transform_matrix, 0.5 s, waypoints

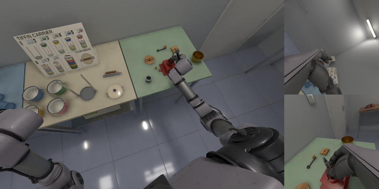R 538 -499 132, 72 11 -69, -2 -98 -18, 11, tips 16 36 125, 21 57 124, 5 67 125, -11 40 66, -27 38 60. L 586 379 483, 97 21 9, 20 -98 9, 96, tips 15 12 123, 26 -105 124, 5 -106 125, -16 -106 122, -40 -102 103. Base. Camera 207 -30 784, 31 -19 -93, -54 -84 0
right matrix: 0.693 -0.023 0.721 0.538 -0.144 -0.984 0.106 -0.499 0.707 -0.177 -0.685 0.132; gripper: 0.011; thumb: 0.016 0.036 0.125; index: 0.021 0.057 0.124; middle: 0.005 0.067 0.125; ring: -0.011 0.040 0.066; little: -0.027 0.038 0.060
left matrix: -0.106 0.199 0.974 0.586 0.067 -0.976 0.207 0.379 0.992 0.087 0.090 0.483; gripper: 0.096; thumb: 0.015 0.012 0.123; index: 0.026 -0.105 0.124; middle: 0.005 -0.106 0.125; ring: -0.016 -0.106 0.122; little: -0.040 -0.102 0.103
base: 0.000 0.000 0.000

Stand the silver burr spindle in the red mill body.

right matrix: 0.694 -0.024 0.719 0.538 -0.145 -0.984 0.107 -0.499 0.705 -0.178 -0.686 0.131; gripper: 0.014; index: 0.021 0.059 0.123; middle: 0.005 0.069 0.125; ring: -0.011 0.039 0.066; little: -0.027 0.037 0.060
